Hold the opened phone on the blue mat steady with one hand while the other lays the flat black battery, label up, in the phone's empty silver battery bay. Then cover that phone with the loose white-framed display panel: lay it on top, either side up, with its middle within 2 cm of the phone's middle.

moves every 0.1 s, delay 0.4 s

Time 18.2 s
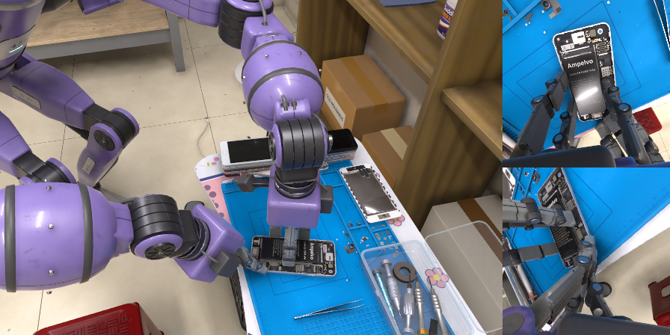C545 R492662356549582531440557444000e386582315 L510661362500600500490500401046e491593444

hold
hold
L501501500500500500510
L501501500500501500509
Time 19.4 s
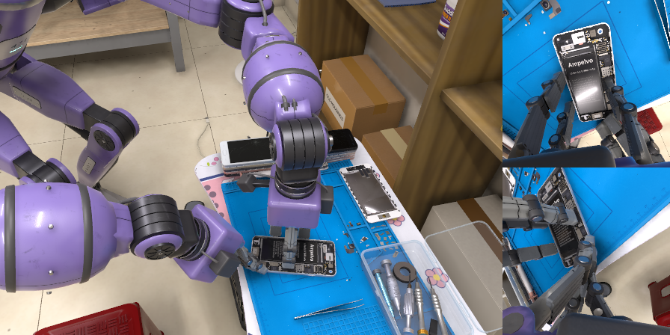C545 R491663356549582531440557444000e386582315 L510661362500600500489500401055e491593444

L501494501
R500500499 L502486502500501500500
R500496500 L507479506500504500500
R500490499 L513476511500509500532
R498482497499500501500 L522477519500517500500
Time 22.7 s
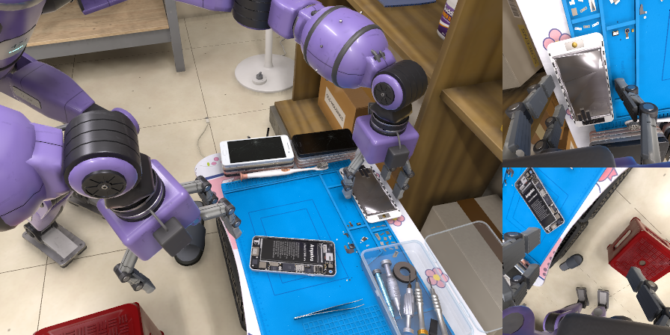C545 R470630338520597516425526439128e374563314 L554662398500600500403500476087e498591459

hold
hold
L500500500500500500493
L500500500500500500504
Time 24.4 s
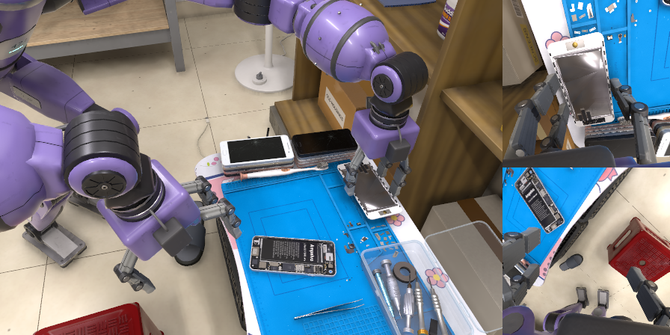C545 R470630338520597516425526439128e374563314 L552655395500600500405500469073e498587461

L465495468500472501500e495500484
L464498467500472500500e494501481
L464503467500472500500
L465507468499472501500
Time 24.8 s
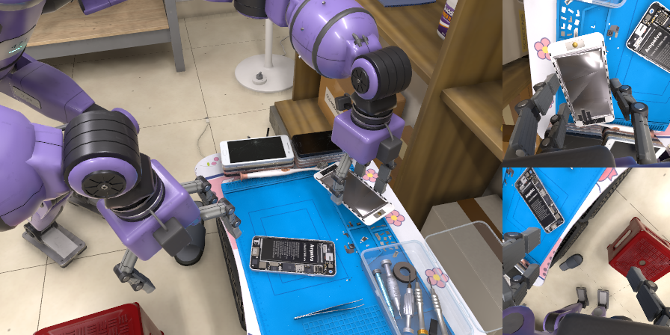C545 R470631338520597516425526439128e374563314 L538648383500600500424500435074e498584457

L469511471499474501500
L473514475500477500500
L479517481500481500500
L486518487499485500500
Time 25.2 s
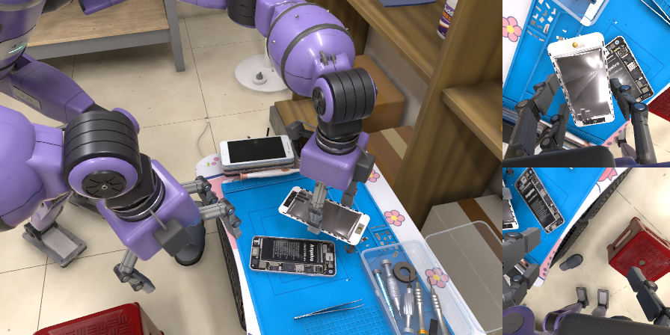C545 R470631338520597516425526439128e374563314 L522649369500600500458500409073e494586448

R500500500 L493515493499491500500
L497510497
L499506499
L499502500500500500500
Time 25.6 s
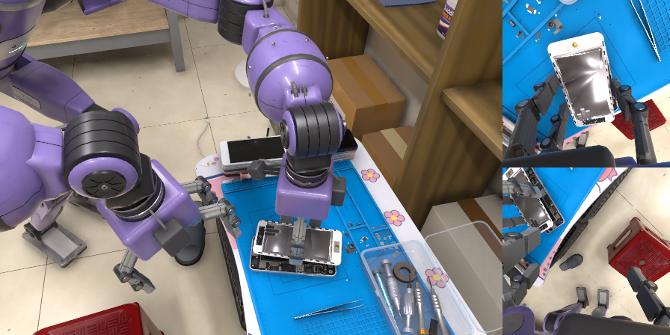C545 R470630338520597516425526439128e374563314 L513656360500600500487500401073e490591442

hold
hold
hold
L500501500
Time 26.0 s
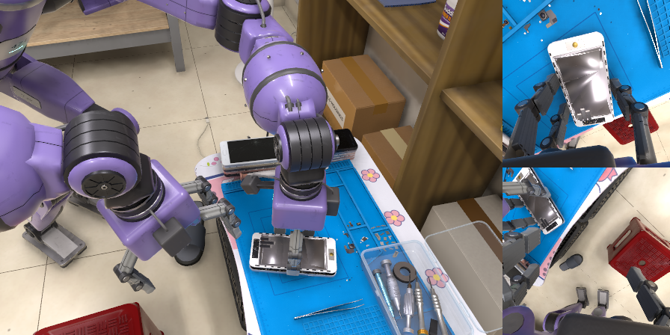C545 R470630338520597516425526439128e374563314 L512659359500600500490500401073e490593441

L500502500
L500503500e500498499
L500503500
L500503500
L500503500
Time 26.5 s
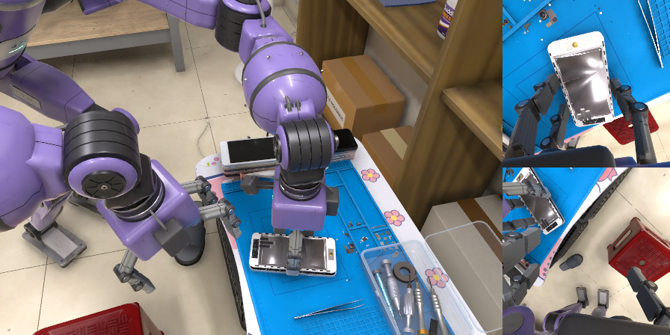C545 R470630338520597516425526439128e374563314 L512659359500600500490500400073e490593441

L500503500
L500502500
L500503500
L500504500
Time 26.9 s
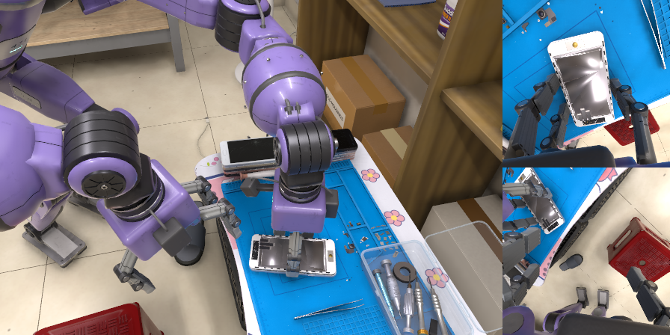C545 R470631338520597516425526439128e374563314 L512661360500600500490500400073e490593441

L500505500
L500500500500500500500
hold
hold
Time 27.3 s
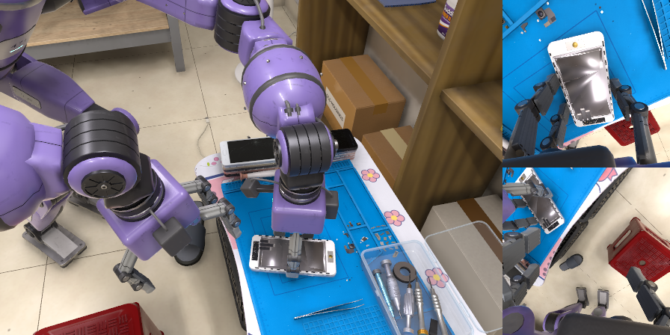C545 R470630338520597516425526439128e374563314 L512661359500600500490500401074e489593440

hold
hold
hold
L500500500500500500514
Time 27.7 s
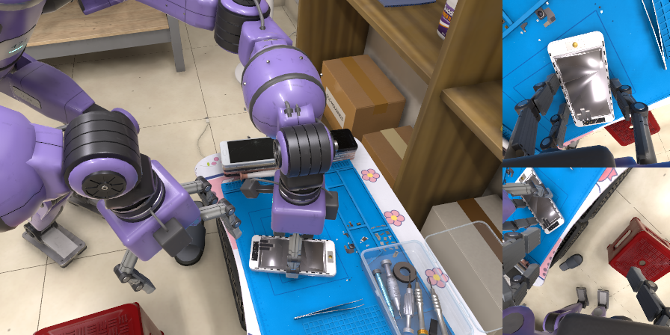C545 R470630338520597516425526439128e374563314 L512661360500600500490500400073e489593440

hold
hold
hold
hold
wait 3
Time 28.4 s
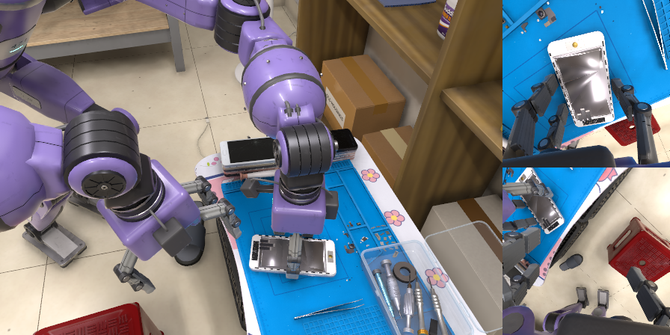C545 R470630338520597516425526439128e374563314 L512661360500600500490500400087e489593440

L500493500
L500483502500500500540
L499471505
L498464510
L498461516
L496462521e512481524
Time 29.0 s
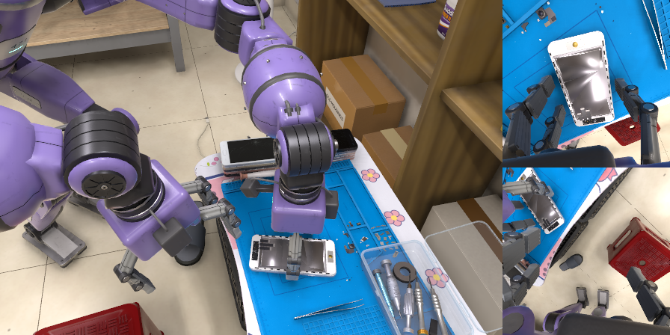C545 R470631338520597516425526439128e374563314 L512660360500600500490500400088e490592440

L495464526e512482529
L495467530e511485531
L495473530e509488529
L495479526
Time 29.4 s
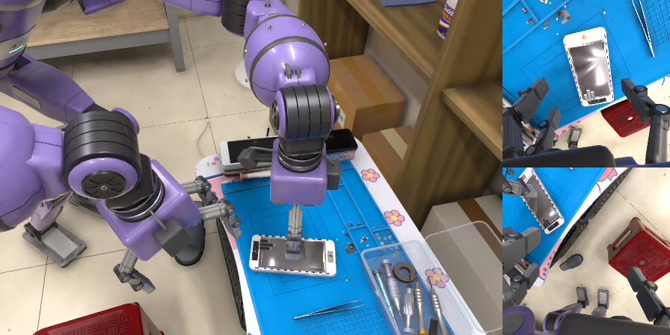C545 R470630338520597516425526439128e374563314 L511645364501600500490500400112e493586446

L496486519
L498492513
L499496507
hold
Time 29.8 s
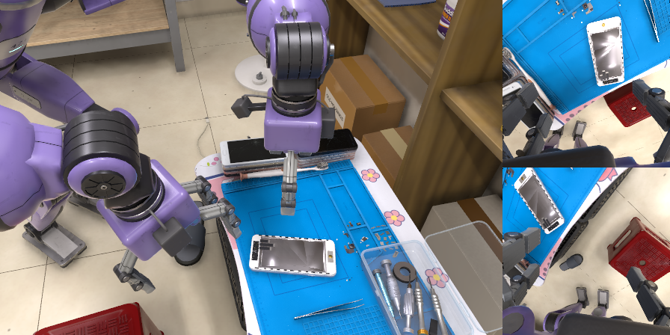C545 R470630338520597516425526439128e374563314 L509630377501600500490500400128e499578462

hold
hold
hold
hold
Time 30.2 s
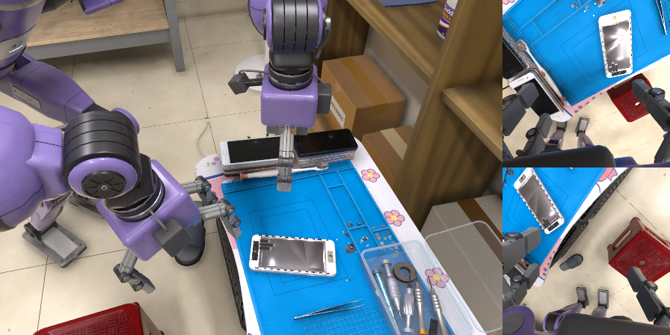C545 R470630338520597516425526439128e374563314 L508626382500600500490500400128e500577465

hold
hold
hold
hold
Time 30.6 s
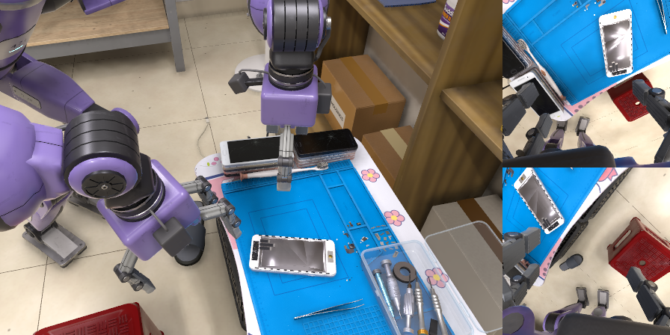C545 R470630338520597516425526439128e374563314 L508626382500600500490500400128e500577465

hold
hold
hold
hold
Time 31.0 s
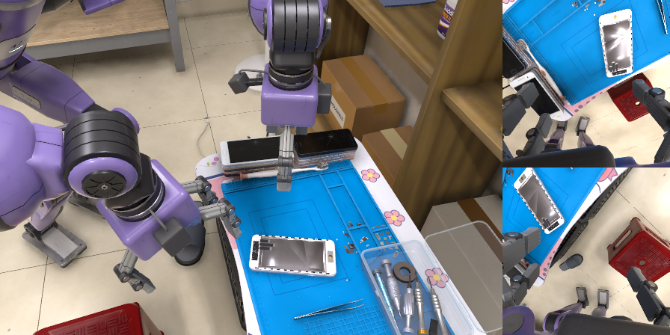C545 R470630338520597516425526439128e374563314 L508626382500600500490500400128e500577465

done
